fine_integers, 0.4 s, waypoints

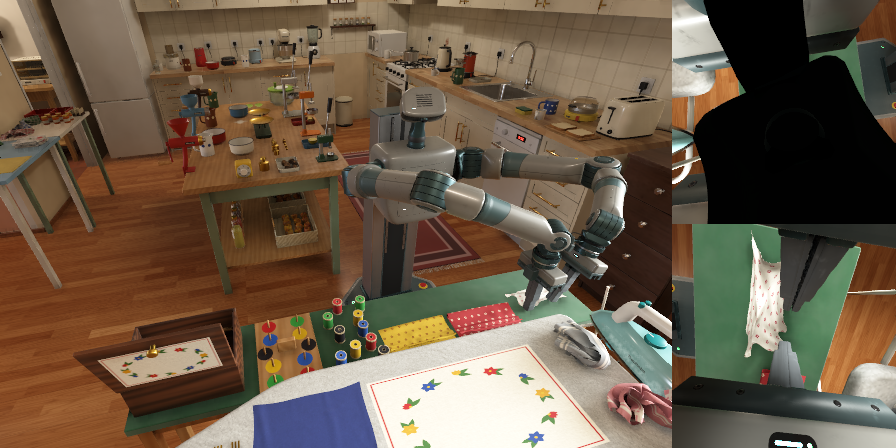R 625 116 813, 0 1 -100, 100 -1 0, 0. L 626 198 826, 0 -34 -94, -100 1 0, 2. Base. Camera 1226 -654 1633, -81 23 -54, 29 96 -3
62464,11572,81306,-22304,-21995,-77,0,62630,19784,82584,20220,-20438,3520,169,0,0,0

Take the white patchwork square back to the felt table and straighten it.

63207,10839,80896,-22357,-22013,-86,104,63514,21131,83621,20542,-20764,3002,20,9,3,0
